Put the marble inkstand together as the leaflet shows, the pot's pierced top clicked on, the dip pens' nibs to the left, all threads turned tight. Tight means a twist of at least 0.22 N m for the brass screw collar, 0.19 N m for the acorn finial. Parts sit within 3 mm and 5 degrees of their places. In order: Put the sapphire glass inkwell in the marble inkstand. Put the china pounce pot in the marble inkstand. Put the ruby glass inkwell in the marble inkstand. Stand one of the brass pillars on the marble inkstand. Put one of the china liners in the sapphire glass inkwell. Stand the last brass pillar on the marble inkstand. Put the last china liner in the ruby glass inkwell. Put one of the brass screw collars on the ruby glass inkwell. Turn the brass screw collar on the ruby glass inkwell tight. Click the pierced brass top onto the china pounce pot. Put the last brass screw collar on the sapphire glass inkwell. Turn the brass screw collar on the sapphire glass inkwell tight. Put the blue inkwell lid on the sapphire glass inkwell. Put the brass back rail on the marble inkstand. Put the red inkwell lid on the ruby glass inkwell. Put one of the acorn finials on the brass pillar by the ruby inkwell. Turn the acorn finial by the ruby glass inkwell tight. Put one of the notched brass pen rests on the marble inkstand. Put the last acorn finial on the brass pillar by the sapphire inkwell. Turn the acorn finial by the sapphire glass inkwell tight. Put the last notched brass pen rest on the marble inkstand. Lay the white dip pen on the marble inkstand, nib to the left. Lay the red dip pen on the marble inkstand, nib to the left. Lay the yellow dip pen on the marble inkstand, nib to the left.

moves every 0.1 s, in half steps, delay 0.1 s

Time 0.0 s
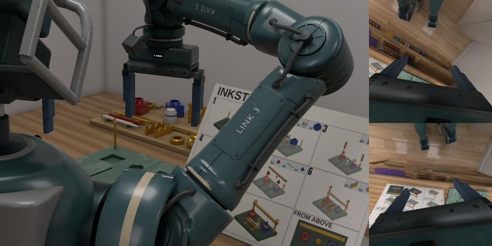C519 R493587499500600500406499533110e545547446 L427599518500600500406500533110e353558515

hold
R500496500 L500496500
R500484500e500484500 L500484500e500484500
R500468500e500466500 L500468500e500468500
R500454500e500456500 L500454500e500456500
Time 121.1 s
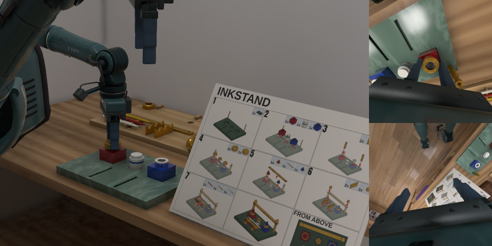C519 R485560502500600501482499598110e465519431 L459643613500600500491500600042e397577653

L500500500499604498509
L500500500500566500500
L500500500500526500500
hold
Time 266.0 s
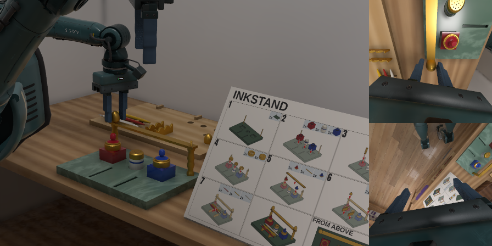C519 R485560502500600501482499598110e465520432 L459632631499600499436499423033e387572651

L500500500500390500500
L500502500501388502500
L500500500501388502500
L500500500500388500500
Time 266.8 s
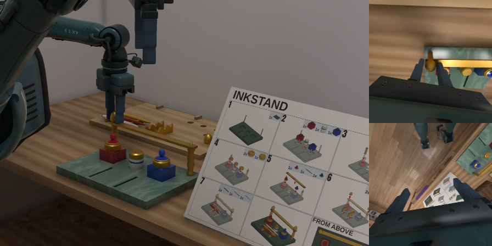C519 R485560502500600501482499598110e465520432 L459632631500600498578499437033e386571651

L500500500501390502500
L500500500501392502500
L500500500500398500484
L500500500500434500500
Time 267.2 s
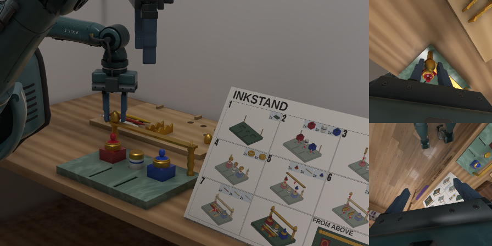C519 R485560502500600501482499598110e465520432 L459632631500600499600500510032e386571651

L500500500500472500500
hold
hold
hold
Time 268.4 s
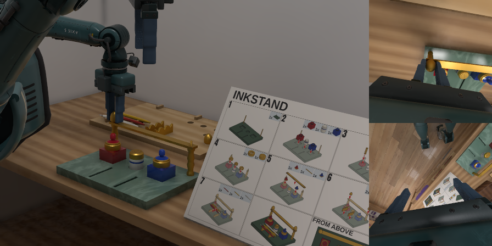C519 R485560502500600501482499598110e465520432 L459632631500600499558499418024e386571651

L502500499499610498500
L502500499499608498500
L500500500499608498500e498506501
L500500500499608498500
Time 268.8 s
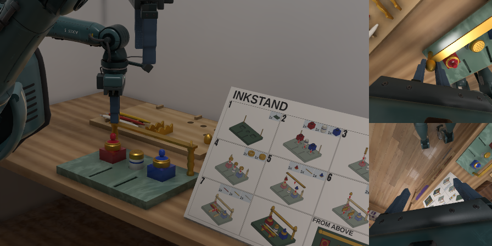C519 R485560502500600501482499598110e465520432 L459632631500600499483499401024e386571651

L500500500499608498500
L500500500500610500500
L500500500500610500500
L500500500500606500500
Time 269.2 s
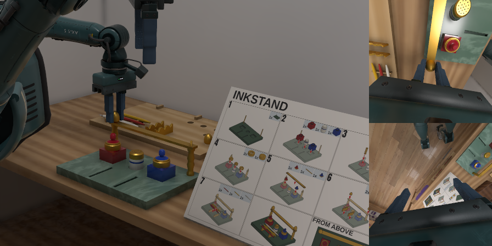C519 R485560502500600501482499598110e465520432 L459632630500600499418499442024e386572651

L500500500500606500500
L500500500500610500500
L500500500500608500500
L501500502499606498500
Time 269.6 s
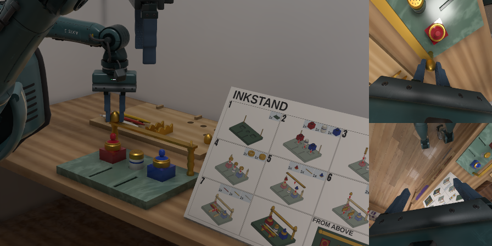C519 R485560502500600501482499598110e465520432 L459632630500600499401500514024e387572651

L502500499499592498500
L502500499502574499500
L502500499502566499500
L500500500500562500500
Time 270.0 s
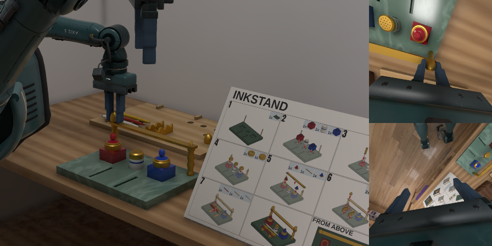C519 R485560502500600501482499598110e465520432 L459632631500600499424501565023e386571651

L500500500500542500500
hold
hold
hold
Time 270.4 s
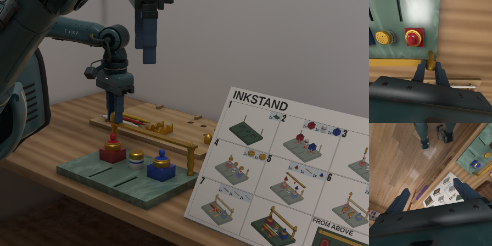C519 R485560502500600501482499598110e465520432 L459632631500600499437501578024e386571651

L500500500500502500514
hold
hold
hold
L500496500
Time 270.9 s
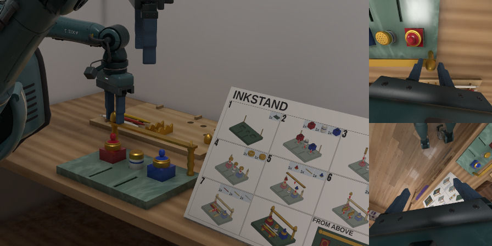C519 R485560502500600501482499598110e465520432 L459632631500600499437501578038e386571651

L500492500
L500482500
L500470500
L502468503498492501500
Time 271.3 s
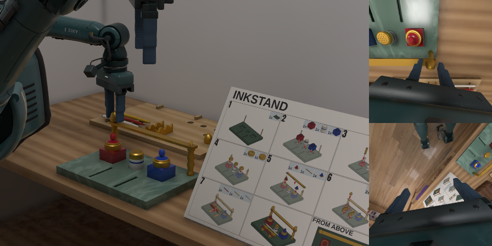C519 R485560502500600501482499598110e465520432 L459630631500600499438501578038e386571651

L506474508498480501500
L512486514497464499481
L515498521496448501500
L517508525496438501500
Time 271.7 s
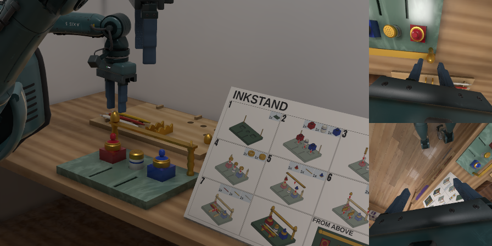C519 R485560502500600501482499598110e465520432 L460625633500600498424502565029e387572652

L518512526496434501500
L518514526496434501500
L519514528496432501500
L519514528494432502500
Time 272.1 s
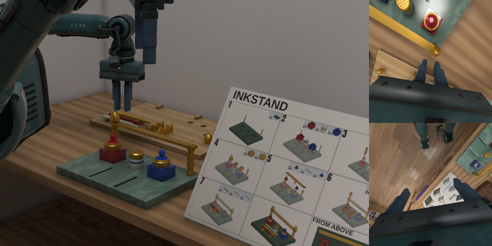C519 R485560502500600501482499598110e465520432 L464627638501600494403503523019e389573652

L518514526495432503500
L516514528496432505500
L516514528496434508500
L517514529496432508500
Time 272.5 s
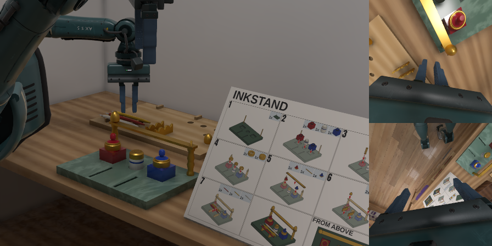C519 R485560502500600501482499598110e465520432 L468630644502600491403499474019e392576652

L518514526496432508500
L519512528496432508500
L519512528497434509500
L519512528500434510500
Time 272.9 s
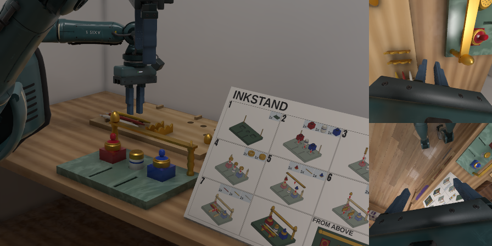C519 R485560502500600501482499598110e465520432 L471633650500599487427492432019e397581653

L516514528501432512500
L517514529499430513500e526514499
L517514529499432513500
L517514529500432514500
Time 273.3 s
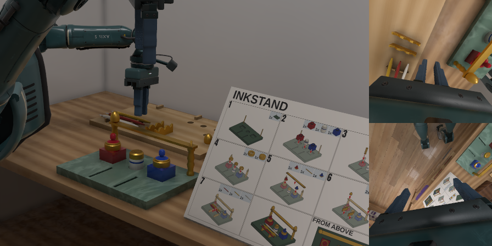C519 R485560502500600501482499598110e465520432 L475636656498599485469485406019e403584652

L516516528503432515500
L517514529505434514500
L517512529506432513500
L517512529506434513500
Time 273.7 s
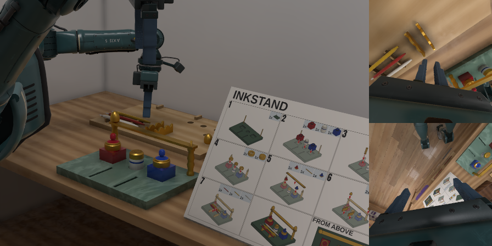C519 R485560502500600501482499598110e465520432 L479639662494599485518486403019e410588651

L517514529507434514500
L516514528507436514500
L515512526506440513500
L512510521507452510500
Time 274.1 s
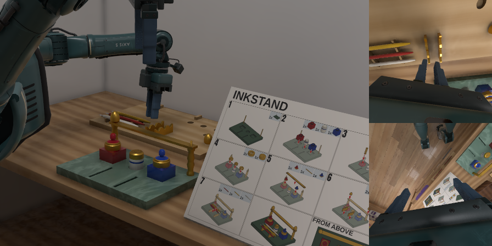C519 R485560502500600501482499598110e465520432 L482642668491598485562494421019e417591650

L507508514505466507500
L506504508502480503500
hold
hold
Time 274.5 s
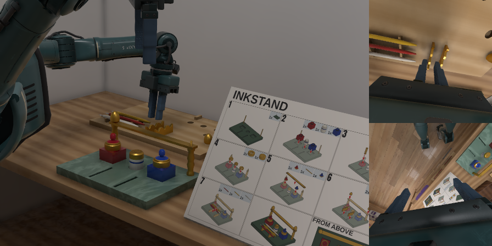C519 R485560502500600501482499598110e465520432 L484643670490598485577499437019e420592649

hold
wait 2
L498510501
L498522504
L498536504500498500500
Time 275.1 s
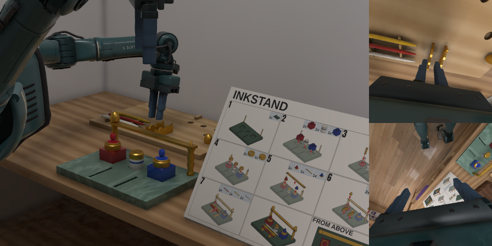C519 R485560502500600501482499598110e465520432 L484644671490598485577499437019e420592649

L498542501
L500532500
L502520499
L500508500
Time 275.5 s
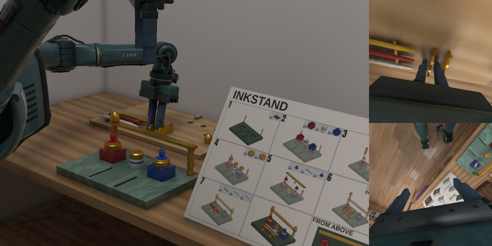C519 R485560502500600501482499598110e465520432 L484651671490598485578498437019e420594648

hold
hold
L500500500500500500481
hold
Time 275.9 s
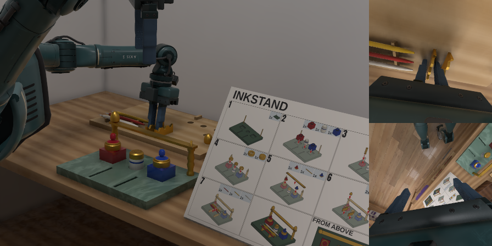C519 R485560502500600501482499598110e465520432 L483652671490598485578499437019e420595648

hold
hold
hold
hold
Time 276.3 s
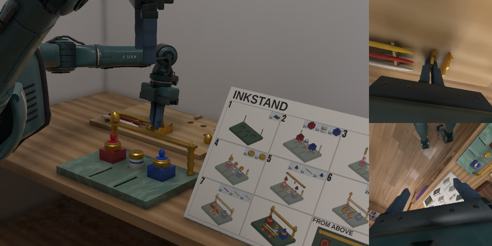C519 R485560502500600501482499598110e465520432 L484652671490598485578498437006e420595648

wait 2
L500494500
L500484500
L500462500
L502440499501500502500
L502412499
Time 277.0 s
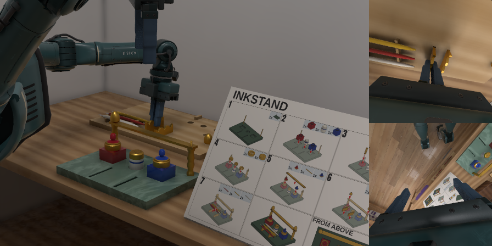C519 R485560502500600501482499598110e465520432 L484645671490598486578499437006e420592649

L499394496
L492394481
L485408460
L473440429
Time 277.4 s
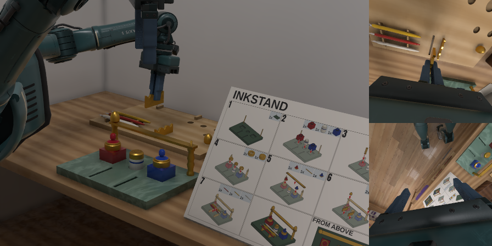C519 R485560502500600501482499598110e465520432 L482624667489598486578500437006e418587650

L464468401
L456490382
L452498373
L452502368
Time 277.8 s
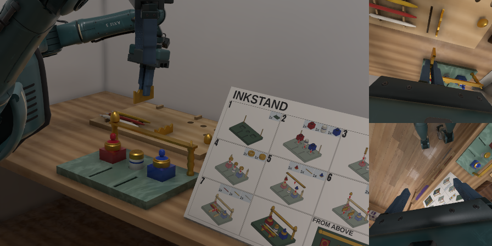C519 R485560502500600501482500598110e465520432 L474620645489599487578500437006e407584652

L450502367
L452500368
L453500370
L452502368
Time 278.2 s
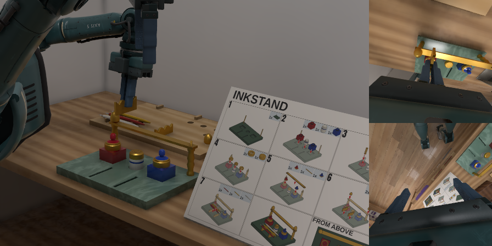C519 R485560502500600501482500598110e465520432 L464620618489599488578501437006e402582653

L454504372
L459516387e534516496
L468532410
L479556441
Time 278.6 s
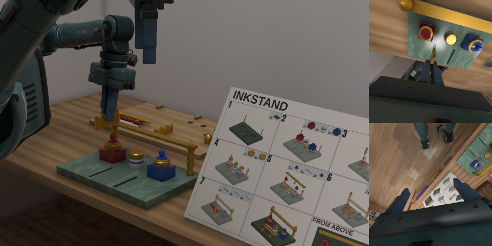C519 R485560502500600501482500598110e465520432 L456623595489599488578501437006e408585652

L489578469498498501500
L497586488
L498580497
L500560500
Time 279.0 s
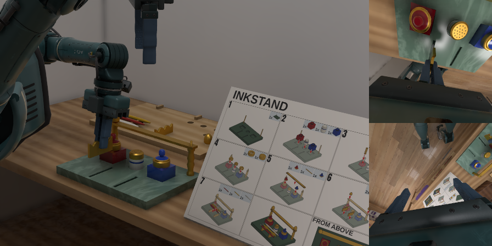C519 R485560502500600501482499598110e465520432 L454640591488598487578501438006e408590651

L500540500
L500518500
hold
hold
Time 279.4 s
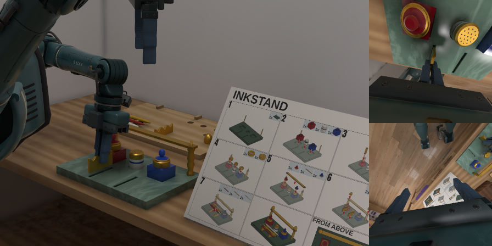C519 R485560502500600501482499598110e465520432 L454645591488598487578501438006e407591651

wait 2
L500502500
L501504502
L503508501497502499500
L503508501
L500510500
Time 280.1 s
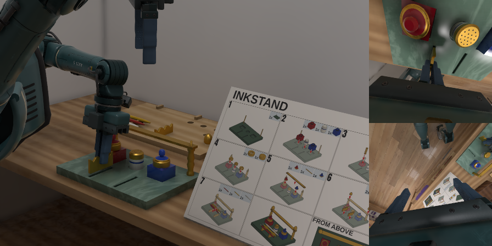C519 R485560502500600501482499598110e465520432 L455647591489598486578500437006e407592651

L498510501
L500510500
L500510500
L500510500
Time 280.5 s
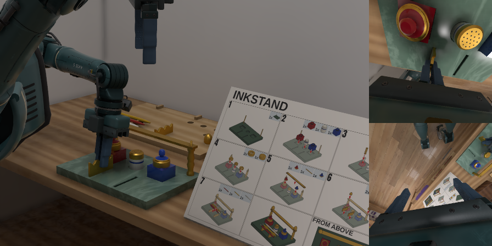C519 R485560502500600501482499598110e465520432 L455649591489598486578500437006e406592651

L500510500
L500506500
hold
hold
